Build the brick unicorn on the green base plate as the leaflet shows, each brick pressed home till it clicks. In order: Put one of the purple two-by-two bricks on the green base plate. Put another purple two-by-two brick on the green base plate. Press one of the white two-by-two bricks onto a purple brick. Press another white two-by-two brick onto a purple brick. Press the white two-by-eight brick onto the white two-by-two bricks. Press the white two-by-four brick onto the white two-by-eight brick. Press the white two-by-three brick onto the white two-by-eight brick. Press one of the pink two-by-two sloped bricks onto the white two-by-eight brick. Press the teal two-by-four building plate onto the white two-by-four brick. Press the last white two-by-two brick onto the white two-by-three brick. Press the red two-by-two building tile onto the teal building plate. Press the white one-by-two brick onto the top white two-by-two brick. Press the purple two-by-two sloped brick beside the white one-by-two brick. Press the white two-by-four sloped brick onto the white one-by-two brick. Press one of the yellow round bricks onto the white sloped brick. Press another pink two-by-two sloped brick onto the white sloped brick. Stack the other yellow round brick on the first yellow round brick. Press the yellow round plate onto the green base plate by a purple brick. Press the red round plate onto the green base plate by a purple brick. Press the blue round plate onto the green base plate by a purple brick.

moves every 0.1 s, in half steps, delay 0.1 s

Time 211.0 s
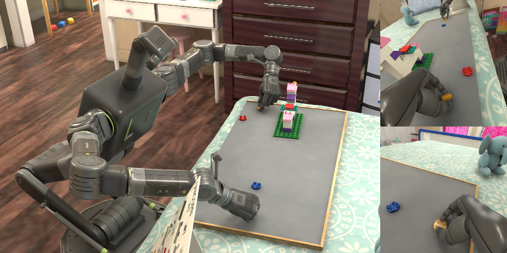C530 R527745549514586548596500473006t516531624i516560625m506545563r490542556l478541551e420689522 L556745715466594495485500599004t516467625i516441626m506455563r490457556l478458551e501702768

L498500499t500499500i501500500r500500499
Lt499500500i501499500r500500499
Lt500501500i501499500
Lt500502500i500498500m500500499
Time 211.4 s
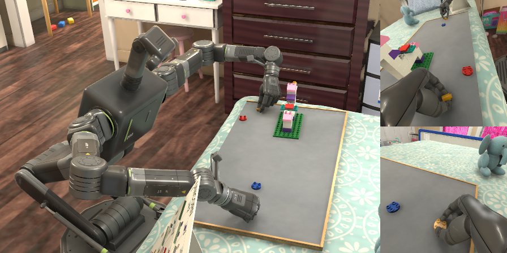C530 R527745549514586548596500473006t516531624i516560625m506545563r490542556l478541551e419689522 L556745715466594495485500599005t516468625i516440626m506455564r490457556l478458551e501703768

Lt500503500i500498500
Lt500509499i499491499m500501503r500500503l500501501
Lt499511499m500501507r500501503l501502505
Lt499510500i499494500m500501509r500503504l500501504
